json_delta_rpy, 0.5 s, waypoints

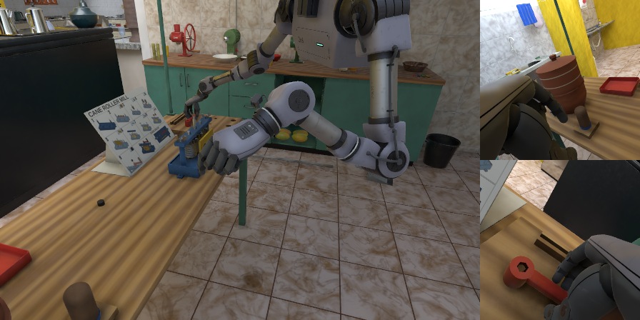R 380 -726 59, 3 4 -100, 85 -52 0, 28, tips 15 25 125, 22 69 125, 5 68 125, -13 69 122, -33 70 110. L 456 326 323, 38 -15 -91, -87 -40 -30, 20, tips 15 -22 124, 23 -70 126, 5 -44 74, -11 -40 66, -27 -38 60. Base. Camera 551 859 645, -24 -84 -48, -96 27 1

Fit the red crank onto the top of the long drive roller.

{"right": {"position": {"x": -0.1, "y": -0.2, "z": 0.2}, "grip": 0.13, "thumb": {"thumb_x": 0.1, "thumb_y": 8.8, "thumb_z": 0.0}, "index": {"index_x": -0.3, "index_y": -8.0, "index_z": 0.0}, "middle": {"middle_x": 0.0, "middle_y": -10.1, "middle_z": 0.1}, "ring": {"ring_x": 0.4, "ring_y": -9.3, "ring_z": 0.0}, "little": {"little_x": 1.8, "little_y": -10.0, "little_z": 0.0}}, "left": {"thumb": {"thumb_x": -0.5, "thumb_y": 0.5, "thumb_z": 0.1}, "index": {"index_x": 0.1, "index_y": -0.6, "index_z": 0.1}, "middle": {"middle_x": 0.0, "middle_y": -0.2, "middle_z": -0.7}, "ring": {"ring_x": -0.2, "ring_y": -0.2, "ring_z": -0.7}, "little": {"little_x": -0.1, "little_y": 0.0, "little_z": 0.1}}, "base": {"forward": 0.0, "left": -0.1, "turn_left": 0.0}}
